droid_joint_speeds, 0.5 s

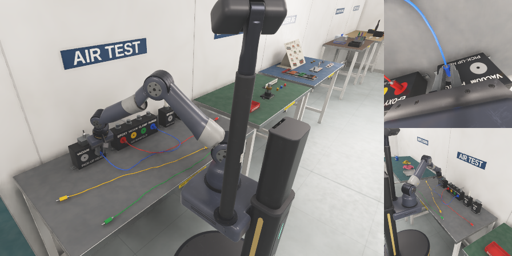R joints -27 55 64 -12 46 36, 624 253 65, 30 -1 -95, 3 100 0, 14. Torso joints 526. Base. Camera -365 725 800, 56 -66 -50, -75 -66 3

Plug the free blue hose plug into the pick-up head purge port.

[0.00, 0.00, 0.00, -0.01, 0.00, 0.01, 1.00, 0.000, 0.000, 0.000, 0.000]
